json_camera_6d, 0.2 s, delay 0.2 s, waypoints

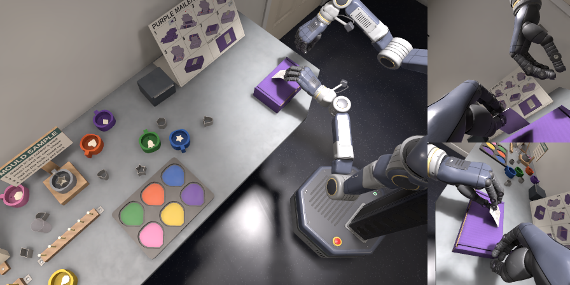R 386 -386 1300, 9 35 93, -89 45 -8, 4, tips 15 38 124, 21 56 125, 4 57 126, -13 57 121, -28 59 109. L 310 -279 1268, -60 -28 75, 42 69 60, 0, tips 15 -42 124, 21 -52 125, 4 -54 125, -13 -49 120, -28 -50 109. Base. Camera 1183, 1 -40 -92
{"right": {"position": [0.386, -0.386, 1.300], "rotation": [0.450, 0.821, -0.351, -0.888, 0.451, -0.084], "gripper": 0.004, "thumb": [0.015, 0.038, 0.124], "index": [0.021, 0.056, 0.125], "middle": [0.004, 0.057, 0.126], "ring": [-0.013, 0.057, 0.121], "little": [-0.028, 0.059, 0.109]}, "left": {"position": [0.310, -0.279, 1.268], "rotation": [0.681, -0.670, 0.296, 0.417, 0.686, 0.596], "gripper": 0.000, "thumb": [0.015, -0.042, 0.124], "index": [0.021, -0.052, 0.125], "middle": [0.004, -0.054, 0.125], "ring": [-0.013, -0.049, 0.120], "little": [-0.028, -0.050, 0.109]}, "base": [0.000, 0.000, 0.000]}

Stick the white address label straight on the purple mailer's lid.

{"right": {"position": [0.386, -0.386, 1.300], "rotation": [0.443, 0.822, -0.357, -0.893, 0.442, -0.088], "gripper": 0.004, "thumb": [0.015, 0.038, 0.124], "index": [0.021, 0.056, 0.125], "middle": [0.004, 0.056, 0.125], "ring": [-0.013, 0.057, 0.121], "little": [-0.028, 0.059, 0.109]}, "left": {"position": [0.317, -0.264, 1.297], "rotation": [0.681, -0.670, 0.296, 0.346, 0.650, 0.677], "gripper": 0.000, "thumb": [0.016, -0.052, 0.120], "index": [0.020, -0.043, 0.122], "middle": [0.005, -0.051, 0.123], "ring": [-0.013, -0.049, 0.121], "little": [-0.028, -0.051, 0.109]}, "base": [0.000, 0.000, 0.000]}
